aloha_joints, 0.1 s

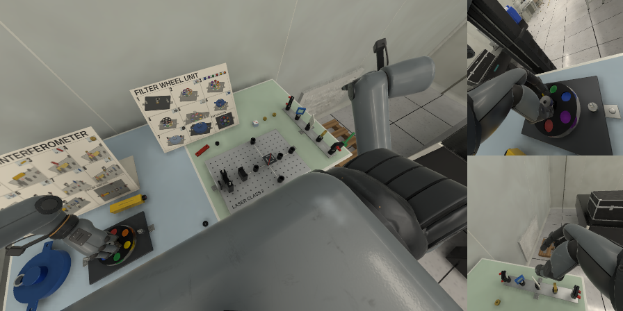R joints -24 28 45 135 17 -83 86, 337 -623 319, 64 -5 -77, -9 -100 -1, 19, tips 17 22 123, 26 71 125, 6 44 75, -13 40 66. L joints 58 91 -95 118 116 -67 -125, 307 343 61, 0 0 -100, 84 54 0, 21, tips 17 -28 123, 25 -66 124, 6 -65 124, -13 -40 61. Torso joints 793. Base. Head -28 60. Camera 109 -31 671, 44 -23 -87, -47 -88 0
[1.004, 1.580, -1.650, 2.063, 2.026, -1.162, -2.174, 0.22, 0.017, -0.028, 0.123, 0.025, -0.066, 0.124, 0.006, -0.065, 0.124, -0.013, -0.040, 0.061, -0.419, 0.490, 0.778, 2.348, 0.294, -1.455, 1.509, 0.20, 0.017, 0.022, 0.123, 0.026, 0.071, 0.125, 0.006, 0.044, 0.075, -0.013, 0.040, 0.066, 0.793, 0.000, 0.000, 0.000, -0.493, 1.053]

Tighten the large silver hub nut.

[1.026, 1.495, -1.674, 2.114, 1.805, -1.314, -2.344, 0.06, 0.019, -0.048, 0.117, 0.024, -0.058, 0.122, 0.006, -0.058, 0.121, -0.013, -0.040, 0.059, -0.424, 0.478, 0.774, 2.347, 0.287, -1.443, 1.506, 0.20, 0.017, 0.022, 0.123, 0.025, 0.071, 0.125, 0.006, 0.044, 0.075, -0.013, 0.040, 0.066, 0.797, 0.000, 0.000, 0.000, -0.493, 1.053]
